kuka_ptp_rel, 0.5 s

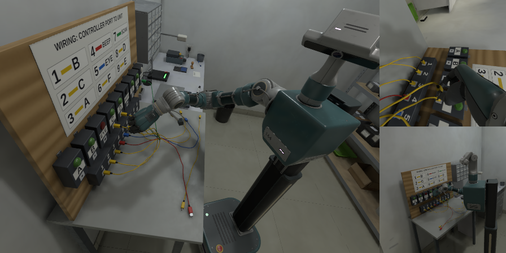R joints 26 49 -19 117 35 -64 -33, 593 -262 1018, 58 -45 -68, 61 79 0, 3, tips 14 34 124, 16 58 125, 7 45 62, -10 42 56, -22 41 51. Torso joints 731. Base. Camera 610 337 1562, -32 -69 -65, -94 30 15

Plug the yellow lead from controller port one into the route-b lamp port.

PTP_REL {A1 11.69, A2 -11.17, A3 -10.18, A4 -9.98, A5 1.86, A6 1.16, A7 -8.18}
GRIP(0.0)
SET_ring({ring_x 0.5, ring_y 1.1, ring_z -1.2})
SET_little({little_x -0.5, little_y 1.3, little_z -0.7})
